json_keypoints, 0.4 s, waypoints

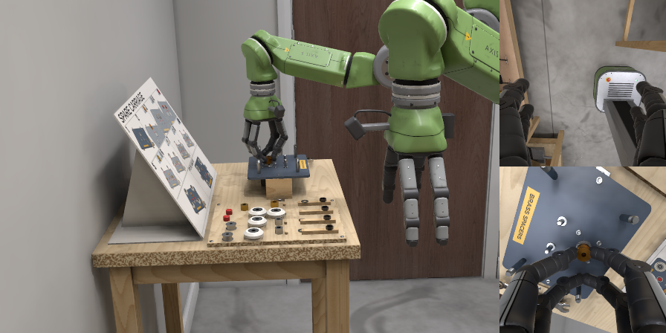R 576 -323 898, 0 0 -100, 88 48 0, 10, tips 18 -12 146, 18 15 146, -18 5 143, -18 -5 143. L 385 363 1009, 0 0 -100, 0 -100 0, 126, tips 18 74 147, 18 -74 147, -18 -74 147, -18 74 147. Base. Camera 584 1164 1336, 2 -95 -30, -100 -1 -5
{"right": {"points": [576.0, -322.1, 1018.3, 563.1, -329.8, 898.3, 589.6, -315.4, 898.3], "thumb": [18.4, -11.5, 145.9], "index": [18.4, 14.7, 146.2], "middle": [-18.4, 5.1, 142.8], "ring": [-18.4, -5.0, 142.8]}, "left": {"points": [385.6, 363.3, 1129.2, 385.4, 290.4, 1009.1, 385.5, 436.5, 1009.2], "thumb": [18.4, 74.0, 146.6], "index": [18.4, -74.1, 146.5], "middle": [-18.4, -74.1, 146.5], "ring": [-18.4, 74.1, 146.5]}, "base": [0.0, 0.0, 0.000]}

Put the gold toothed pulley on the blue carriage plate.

{"right": {"points": [575.9, -321.9, 1014.5, 567.5, -327.1, 894.5, 585.1, -317.6, 894.6], "thumb": [18.4, 1.5, 139.9], "index": [18.4, -5.3, 137.2], "middle": [-18.4, -7.9, 136.3], "ring": [-18.4, 8.0, 136.3]}, "base": [0.1, 0.0, 0.000]}
